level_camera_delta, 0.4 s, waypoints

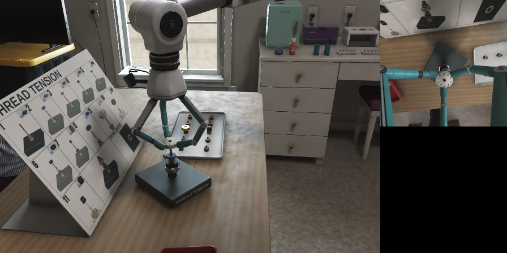R -57 408 676, 0 100 0, 73 0 68, 30, tips 0 -21 167, 19 11 166, -18 11 166. Base. Camera 494, -1 45 89, 100 3 0

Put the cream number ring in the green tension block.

R500521499500500500485t500508496i488493494m510495495 B500500500
